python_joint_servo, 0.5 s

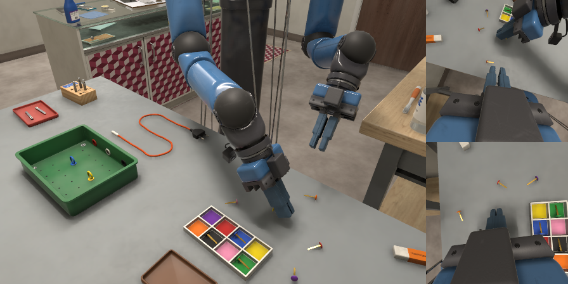R joints -18 20 77 21 -68 -38, 612 32 33, 35 46 -82, 80 -60 0, 2. L joints -3 -9 122 21 -76 -29, 488 119 105, 56 -37 -74, -56 -83 0, 9. Torso joints 682. Camera 1058 -110 503, -82 0 -57, 0 100 1
right.servo_j([-0.311, 0.344, 1.339, 0.363, -1.184, -0.664])
right.gripper.move(0.002)
left.servo_j([-0.048, -0.165, 2.134, 0.364, -1.328, -0.511])
left.gripper.move(0.009)
torso.move(0.682)

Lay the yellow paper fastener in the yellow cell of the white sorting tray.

right.servo_j([-0.230, 0.460, 1.235, 0.364, -1.199, -0.661])
right.gripper.move(0.000)
left.gripper.move(0.010)
